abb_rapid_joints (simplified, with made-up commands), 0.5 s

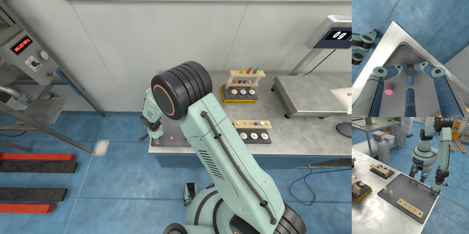R joints -42 49 103 -13 23 42, 339 340 24, 0 0 -100, 98 20 0, 19, tips 0 -17 147, 15 8 147, -16 9 147. Torso joints 286. Base. Camera 40 212 782, 52 2 -85, 3 -100 0
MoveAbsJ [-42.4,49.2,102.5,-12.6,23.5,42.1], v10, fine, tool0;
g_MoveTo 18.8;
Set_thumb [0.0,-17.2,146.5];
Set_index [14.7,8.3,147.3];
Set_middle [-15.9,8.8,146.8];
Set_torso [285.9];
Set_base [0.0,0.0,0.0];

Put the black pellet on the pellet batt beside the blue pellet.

MoveAbsJ [-40.8,40.6,107.2,-10.7,27.1,38.4], v150, fine, tool0;
g_MoveTo 2.0;
Set_thumb [0.0,-8.2,142.5];
Set_index [2.7,1.3,140.3];
Set_middle [-3.9,1.8,140.8];
